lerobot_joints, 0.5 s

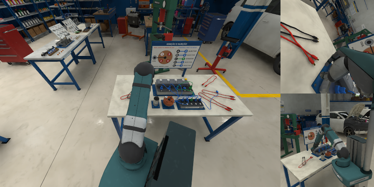R joints 76 49 92 -2 -26, 216 -637 895, -23 -17 -96, 57 -82 1, 13, tips 15 27 124, 15 67 125, 7 44 74. Torso joints 673. Base. Head -65 46. Camera -25 100 1626, 29 -62 -72, -90 -43 0
{"j1.pos": 76.1, "j2.pos": 49.0, "j3.pos": 92.2, "j4.pos": -1.6, "j5.pos": -26.3, "grip.pos": 14, "thumb_x.pos": 14.9, "thumb_y.pos": 27.2, "thumb_z.pos": 124.2, "index_x.pos": 15.4, "index_y.pos": 66.7, "index_z.pos": 125.3, "middle_x.pos": 6.6, "middle_y.pos": 43.9, "middle_z.pos": 73.8, "t1.pos": 673.3, "forward.pos": 0.0, "left.pos": 0.0, "turn_left.pos": 0.0, "pan.pos": -64.7, "tilt.pos": 46.4}

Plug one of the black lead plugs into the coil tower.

{"j1.pos": 73.2, "j2.pos": 51.4, "j3.pos": 88.8, "j4.pos": 0.4, "j5.pos": -23.3, "grip.pos": 14, "thumb_x.pos": 14.3, "thumb_y.pos": 26.9, "thumb_z.pos": 124.2, "index_x.pos": 15.3, "index_y.pos": 66.9, "index_z.pos": 125.1, "middle_x.pos": 6.5, "middle_y.pos": 43.3, "middle_z.pos": 73.4, "t1.pos": 673.3, "forward.pos": 0.0, "left.pos": 0.0, "turn_left.pos": 0.0, "pan.pos": -64.8, "tilt.pos": 46.4}
